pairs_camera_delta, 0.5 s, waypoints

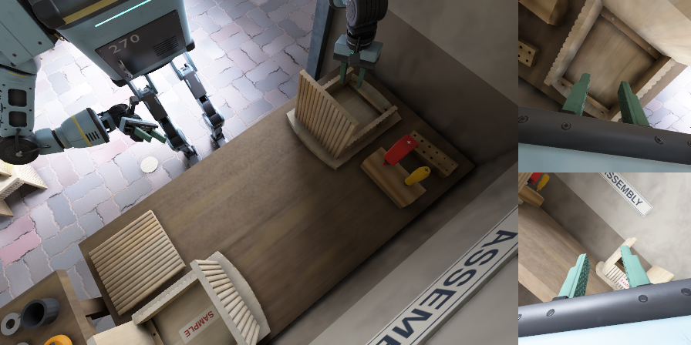R -337 -110 848, 76 45 -47, -53 3 -84, 44. L 272 -271 770, 13 51 85, -84 -40 37, 40. Base. Camera 880, -6 -33 -94

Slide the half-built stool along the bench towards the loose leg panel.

R: position x=+0 y=+0 z=+0 | L: position x=+61 y=-21 z=+73 rotation rx=-4.6 ry=-16.1 rz=-29.7 | base forward=+0 left=+0 turn_left=+0.0
